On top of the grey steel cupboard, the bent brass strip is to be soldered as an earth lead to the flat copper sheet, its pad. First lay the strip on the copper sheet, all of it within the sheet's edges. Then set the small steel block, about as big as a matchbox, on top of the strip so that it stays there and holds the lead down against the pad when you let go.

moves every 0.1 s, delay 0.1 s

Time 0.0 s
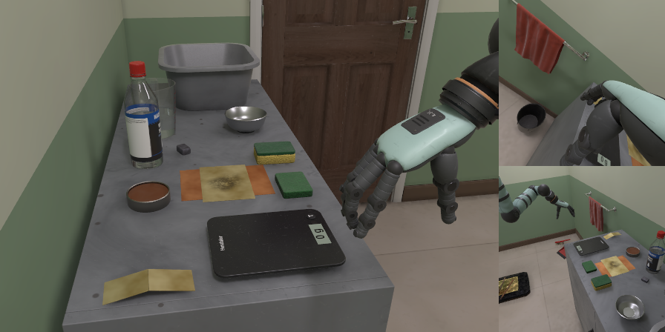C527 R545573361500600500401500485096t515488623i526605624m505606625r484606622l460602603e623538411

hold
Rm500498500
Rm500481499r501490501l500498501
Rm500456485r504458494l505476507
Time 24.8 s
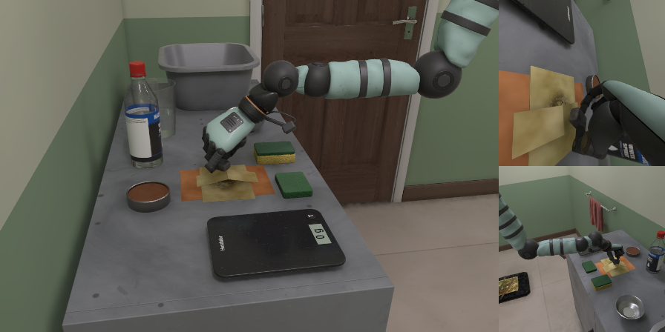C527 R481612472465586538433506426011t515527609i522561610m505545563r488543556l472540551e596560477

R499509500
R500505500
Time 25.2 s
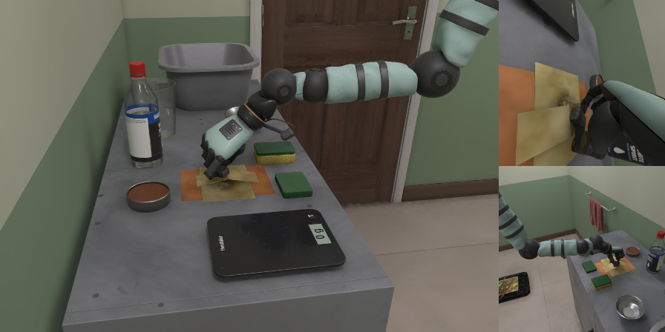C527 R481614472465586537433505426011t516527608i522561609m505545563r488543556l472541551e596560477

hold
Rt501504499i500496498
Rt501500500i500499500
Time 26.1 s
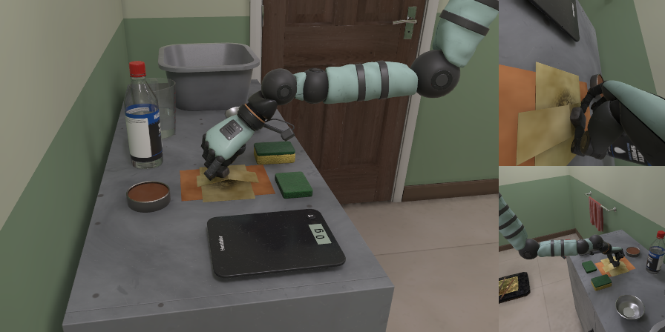C527 R481615472465586537433505426016t515523609i522565610m505545563r488543556l472541551e596560477

Rt500491500i501512500m500498507r500499505l500499504
Rt500494501i501509500m500499507r500499505l500499504
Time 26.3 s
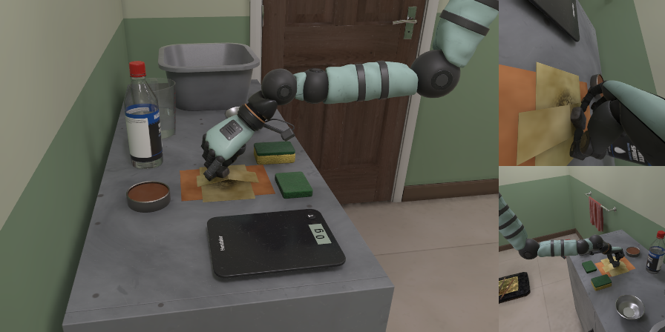C527 R481615472465586537433505426023t515519609i523570609m505544566r488542558l472539553e596560477

Rt500498499m500500506r500499505l500499504
Rr500499505l500499504
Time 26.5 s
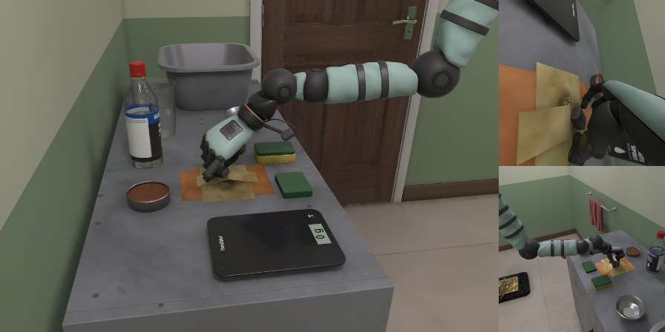C527 R481615472465586537433505426030t515515609i524576610m505543571r488542561l473539556e596560477

R501494499t500501499r500499504l500499503
R503483496
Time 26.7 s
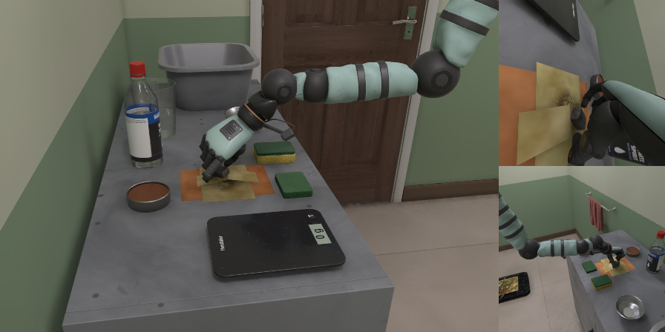C527 R481614472465586537433505426030t515515608i524577610m505543574r489541565l473538559e596560477

R507472492
R512465487
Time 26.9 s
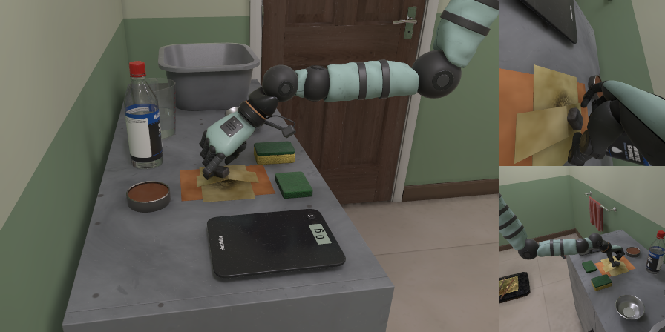C527 R482610471465586537433505426030t515515608i524577610m505543574r489540566l473538559e598560477

R515465484
R516469484
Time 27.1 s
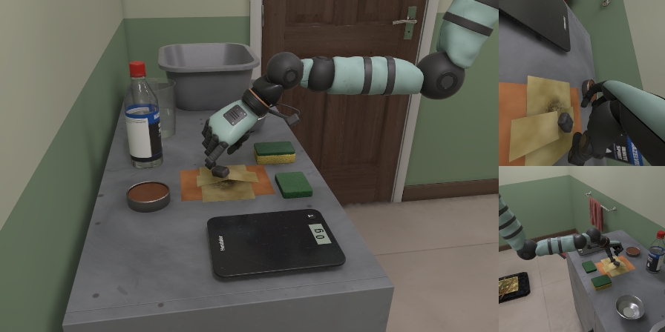C527 R486600467465586537433505426030t515515608i524577610m505543574r489540566l473538559e600561476

R514473486
R512478488
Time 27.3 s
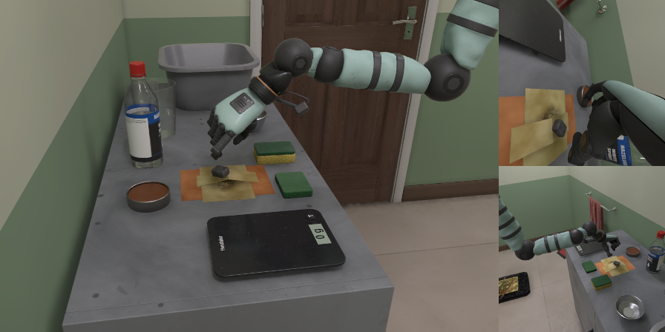C527 R488595464465586537433505426030t515515608i524577610m505543574r489540566l473538559e602562475

R508485491
R504494496
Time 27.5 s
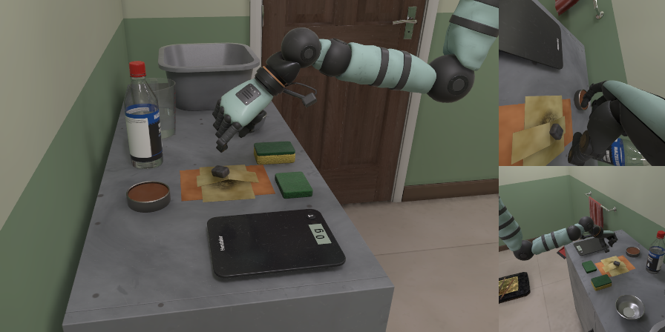C527 R491590461465586537433505426030t515515608i524577610m505543574r489540566l473538559e603562475

hold
hold
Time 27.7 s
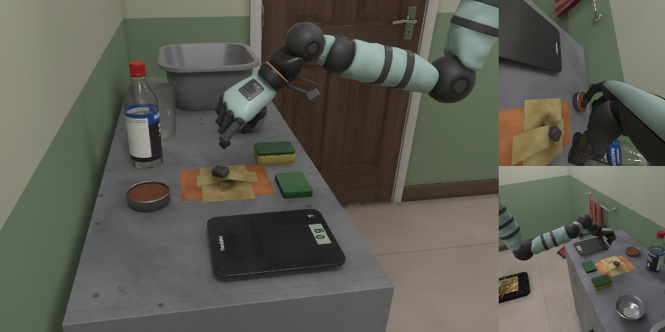C527 R491590461465586537433505426030t515515608i524577610m505543574r489540566l473538559e603562474

R499500500
hold
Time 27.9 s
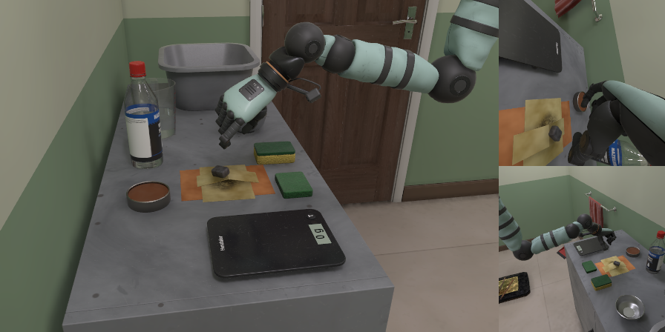C527 R491590461465586537433505426030t515515608i524577610m505543574r489540566l473538559e603562474

hold
hold
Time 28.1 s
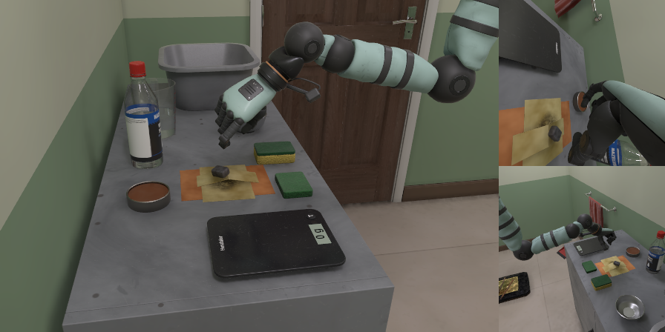C527 R491590461465586537433505426030t515515608i524577610m505543574r489540566l473538559e603562474

hold
hold
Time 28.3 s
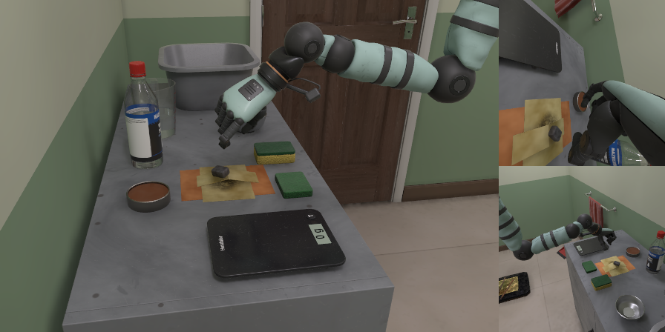C527 R491590461465586537433505426030t515515608i524577610m505543574r489540566l473538559e603562474

hold
hold
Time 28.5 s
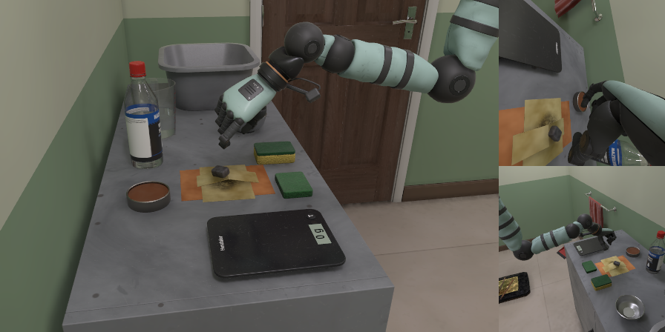C527 R491590461465586537433505426030t515515608i524577610m505543574r489540566l473538559e603562474

hold
hold
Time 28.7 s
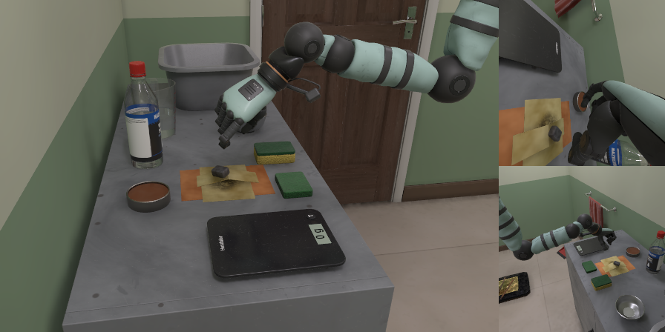C527 R491590461465586537433505426030t515515608i524577610m505543574r489540566l473538559e603562474

done
